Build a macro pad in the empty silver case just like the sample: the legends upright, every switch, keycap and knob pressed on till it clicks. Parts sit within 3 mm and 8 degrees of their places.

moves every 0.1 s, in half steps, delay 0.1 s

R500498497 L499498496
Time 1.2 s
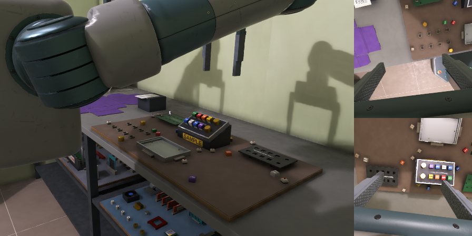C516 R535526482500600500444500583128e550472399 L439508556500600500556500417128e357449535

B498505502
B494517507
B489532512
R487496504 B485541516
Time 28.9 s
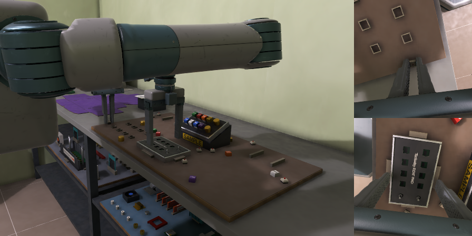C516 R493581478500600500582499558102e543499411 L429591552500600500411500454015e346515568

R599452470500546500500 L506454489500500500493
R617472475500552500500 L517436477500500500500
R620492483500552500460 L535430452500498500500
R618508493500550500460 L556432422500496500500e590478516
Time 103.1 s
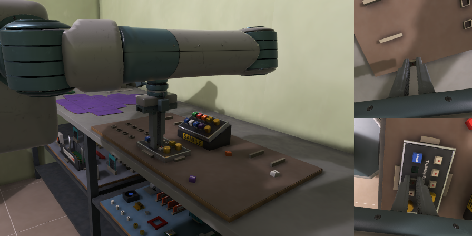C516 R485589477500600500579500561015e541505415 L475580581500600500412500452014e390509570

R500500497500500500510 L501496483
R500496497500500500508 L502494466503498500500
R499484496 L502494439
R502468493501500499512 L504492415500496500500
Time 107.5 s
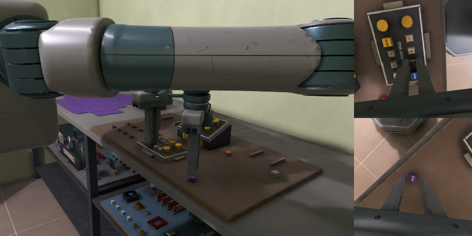C516 R512587428500600500522500598035e551505354 L481587482500600500421500439015e433515552

R497518500 L497516500
R499516499 L497520500
R500516500e500506506 L499524501
R500514500 L497524500
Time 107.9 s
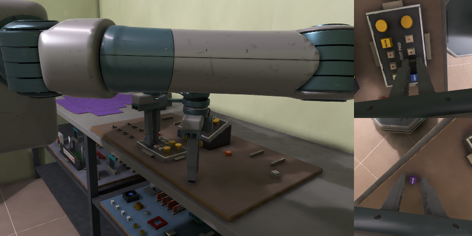C516 R512590428500600500522500598035e551507354 L481588482501600500421501439015e433516552

R499512501 L497518500
R499510501500500500490 L497512500
R499506501 L497506500
R499504501 L497502500
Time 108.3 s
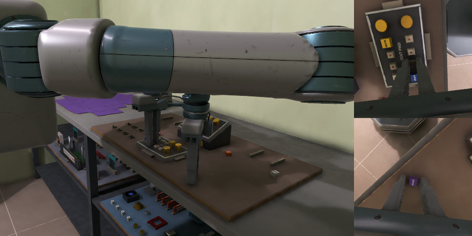C516 R512592428500600500522500598025e551507355 L481588482500600500421500439014e433516552

L497500500
hold
hold
R497496497501500499496 L497500500500500500510
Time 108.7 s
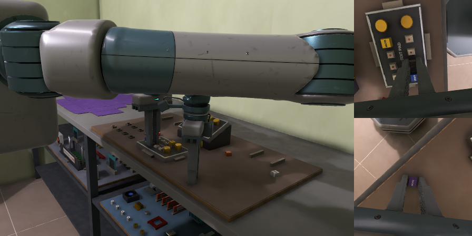C516 R512593428500600500522500598025e551508355 L481588482500600500421500439014e433516552

R497496497501500499493 L497498500500500500508
L497484500
R497498500499500499495 L498468504500498500512
L497454524500490500500
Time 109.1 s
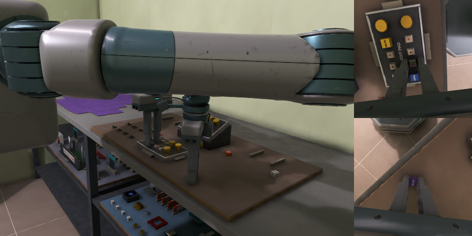C516 R512592428500600501522499598018e551507354 L481587483500600500421500439033e433515552

R497496500500500500491 L496450547500474500500
R497484500500500500491 L494462580500444500500
R497466503500500500491 L493476603500412500500
R492446512500504500500 L494492619500392500500
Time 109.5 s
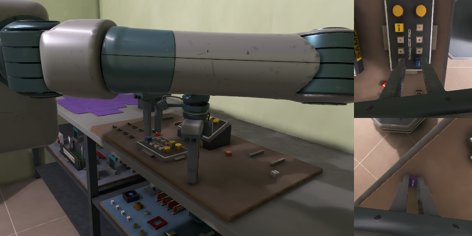C516 R512590428500600500522500598018e551506354 L481580494500600500441500420034e425511558

R484430528500510500500 L494502624500384500500e419496541
R467426556500526500500e503450575 L492508620500386500500e425500536
R452430587499542501500 L494508613501392499500
R439444612499552501500 L494510597501404499500
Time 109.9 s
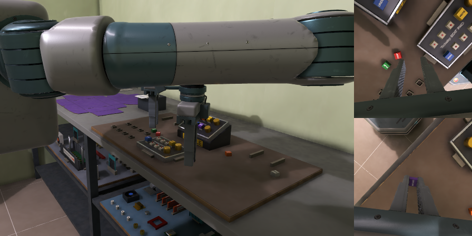C516 R508579436500600500534500594018e551499364 L480581514500600500504500400034e411511564

R433462623500556500500 L494510583501420499500
R434478621501556499500e481482655 L495508563500438500500
R436490614501554499500e474488645 L496506547500456500500
R445498601503546500500e474496618 L499504528501470499500
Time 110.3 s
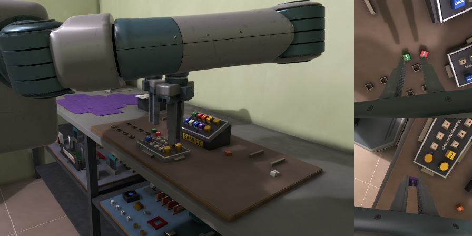C516 R497574457501600499563500578018e549494391 L480582527500600499543499410034e405512567

R452504584503538500500e475500595 L499502517501482499500
R464506565503530500500e479504570
R474506545501522501500
R483504529501514501500
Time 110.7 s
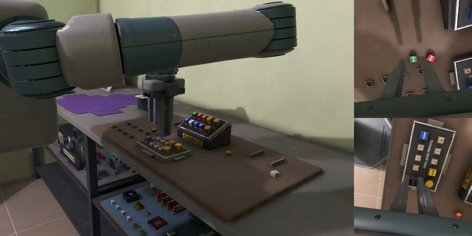C516 R490575469500600500577500564018e544494406 L480583529500600500551500414034e403513567

R489502518501508501500
R495500507501504499500
hold
R499500499
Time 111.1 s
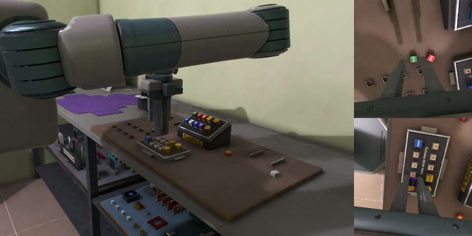C516 R489575472500600500579500561018e543494408 L480583529501600500551500414034e403513567

hold
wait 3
R502498496 L502498496
hold
hold
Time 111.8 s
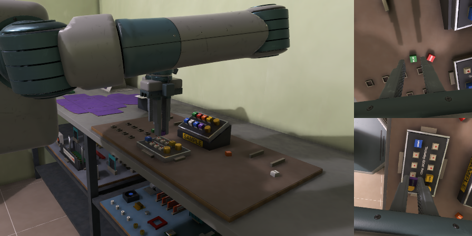C516 R489575472500600500579500561018e543495408 L480583529501600500550500414034e404513567

hold
hold
R499510496 L499500496501500501490
R499524496
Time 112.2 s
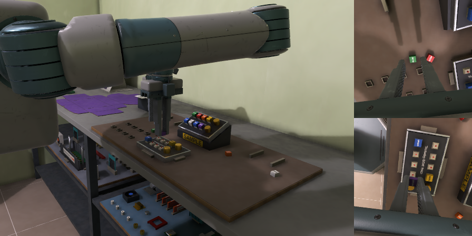C516 R489576472500600500579500561018e543495408 L480583529500600500550500414030e404513567

R499538496 L500504497
R500542497 L499506499
R499538499 L499510499
R499528499 L497510497
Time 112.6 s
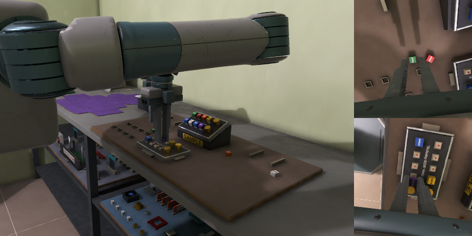C516 R490582471500600500579500561018e544499409 L480584529500600500550501414024e404513567

R499522499 L497512497
R499516499 L497514497
R499514499 L500516497
R499512499 L500516497
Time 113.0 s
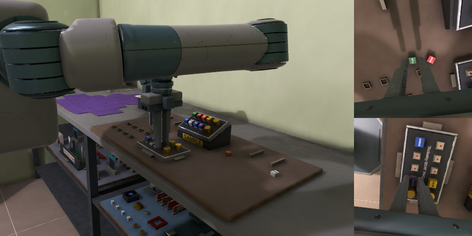C516 R489586472500600500579500561018e544502409 L480587528500600500550500414024e404515567

R500514497 L500516497
R500518497 L499516499
R500522497 L500516500
R500524497 L500516500
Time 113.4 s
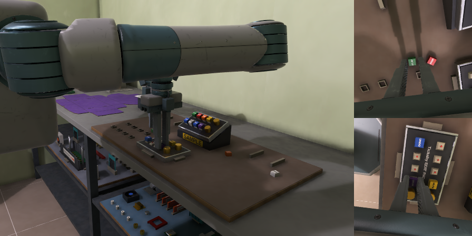C516 R489587472501600501579499561018e544503409 L479590528500600500550500414024e404517566

R500518497 L501514499
R500512497 L501510499
R500506497 L501506499
R500502497 L500502500
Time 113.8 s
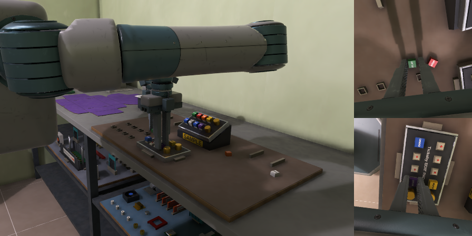C516 R489587472500600500579500561018e544503409 L480592528500600500550501414024e404518566

R500500497 L499500499
hold
hold
R500500497500500500510 L499498499500500500496
R500500497500500500507
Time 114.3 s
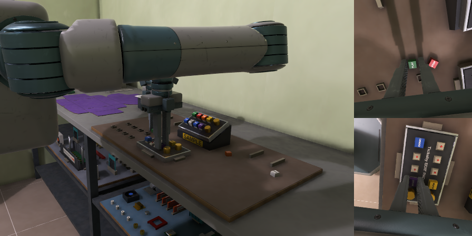C516 R489587472500600500579500561020e544503409 L480593528500600500550500414024e404518566

R500496497 L499498499500500500497
R499482496
R503468494500500500510 L499498499500500500495
R526458487500492500500
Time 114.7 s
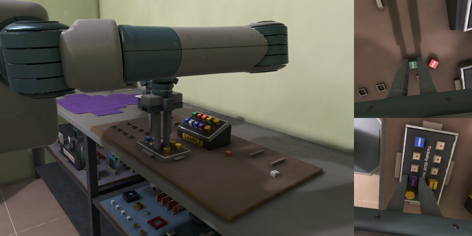C516 R490585471500600500579500561025e544501408 L480593529500600500550500414018e404518566

R558458480500480500500 L499496499500500500491
R596468478500456500500e525478421 L500484497500500500491
R624480479500434500500 L500466494500502500491
R644494486500420500500 L502446487501514499500
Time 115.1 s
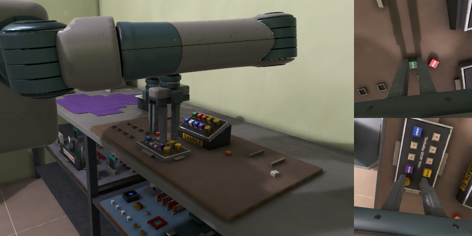C516 R500579469500600500569500573035e547498397 L480591529500600500550500414017e404517566

R648502493500414500500 L504432475500530500500
R644508502500414500500 L507430454500560500500e529456493
R635510510500418497500 L512436433500588500500
R618514515500428497500 L513450416501608501500
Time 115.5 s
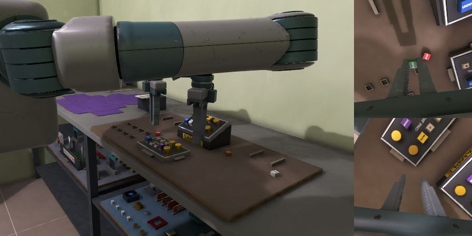C516 R525580469499600500526500597035e550500387 L481581524500600500530500405017e408510566

R598514519500440497500 L516464405501614501500
R574512519500454497500 L515476403500612500500
R551508518501466499500 L515486406499606501500
R532506514501476499500 L511494417499594501500
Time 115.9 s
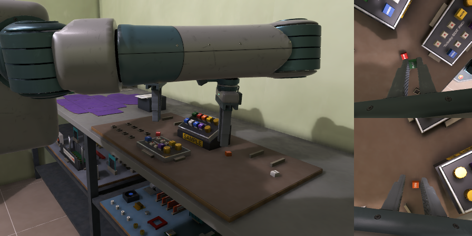C516 R542582472499600500492500600035e550503388 L484575508500600501465501406017e419508561

R518504508501486499500 L509500430500578500500
R508502503 L508502447500560500500e541502479
L505504461499544499500e528500483
R499498501 L503502473499528499500
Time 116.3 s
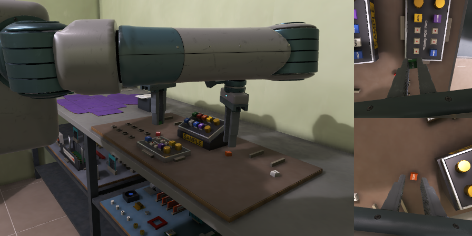C516 R545583473499600500484500599035e550504389 L486575497500600501428500431017e427508557

L501502483499518499500
hold
L499500496500504500500
L499498499
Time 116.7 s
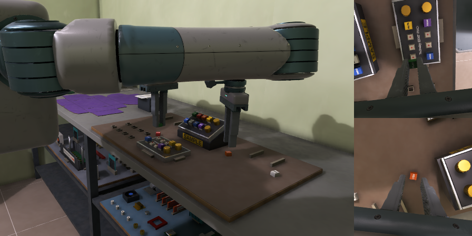C516 R545583473500600500484500599035e550504389 L486575494500600500421500439017e428508556

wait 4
R497498500 L497498500
hold
L496498501
R497496500
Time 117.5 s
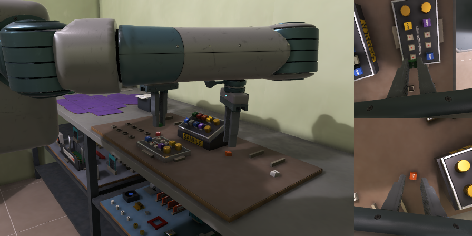C516 R545583473500600500484500599035e550504389 L486575494500600500421500439017e428508556

hold
hold
hold
R497500500 L499512499
R497502500 L499524499
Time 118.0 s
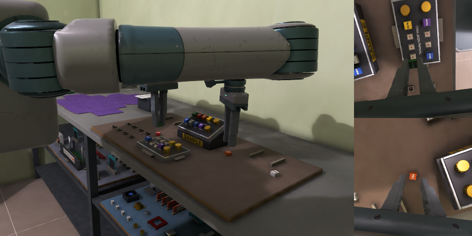C516 R545583473500600500484500599035e550503389 L486575494500600500421500439017e428508556

R499504499 L499536499
R499506499 L500540500
R499508499 L499538499
R497512500 L499530499
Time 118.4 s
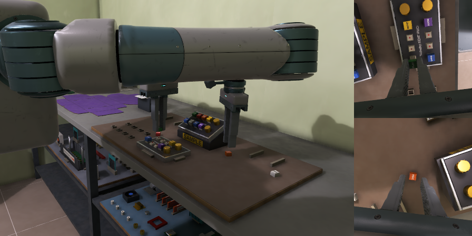C516 R545584473500600500484500599035e550504389 L486582494500600500421500439017e428512556

R497514500 L499520499
R497516500 L499516499
R499516499 L499514499
R499516499 L499514499
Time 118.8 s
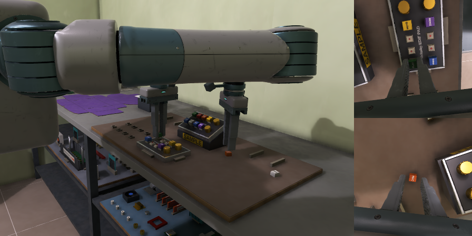C516 R545587474500600500484500599035e550506389 L486586494500600500421500439017e428515556

R499516499e500508506 L499514499
R499516499e498508507 L499518499
R500516500e500508506 L499522499
R500516500e498510507 L499526499
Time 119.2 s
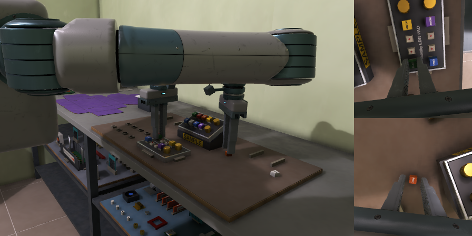C516 R545590473500600500484500599035e550507390 L486586494501600501421501439017e428515556

R500512500 L499518499
R500510500500498500490 L499512499
R500508500 L499504499
L499500499
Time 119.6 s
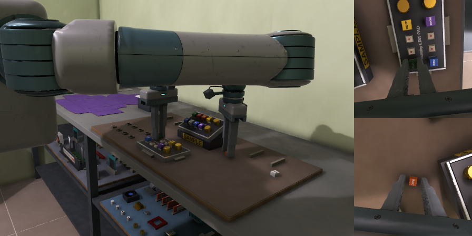C516 R545592473500600500483500599025e550508390 L486587494500600500421500439017e428515556

hold
hold
hold
hold
hold
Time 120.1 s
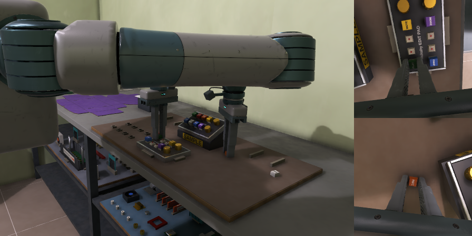C516 R545593473500600500483500599025e550508390 L486587494500600500421500439017e428515556

R499498499500502500496 L499498499500500500510
L499498499500500500507
hold
L499498499
R497498500500500500497 L499490499
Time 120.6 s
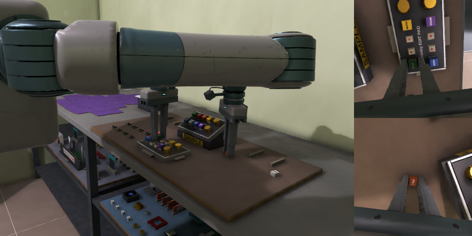C516 R545593473500600500484500599021e550508390 L486587494500600500421500439024e428515556

L499476499
R499498499499498499495 L493454504
L484432515
R499490499500500500491 L464418535
